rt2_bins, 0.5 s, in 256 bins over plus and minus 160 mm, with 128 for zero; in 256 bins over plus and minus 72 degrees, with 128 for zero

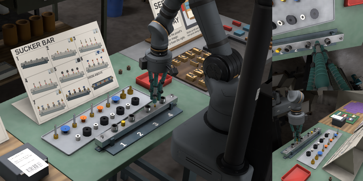R 440 -113 87, 0 -1 -100, 55 -84 0, 13. Camera -469 1064 1046, 55 -64 -53, -74 -67 5

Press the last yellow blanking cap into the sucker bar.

0 128 128 123 128 128 128 240
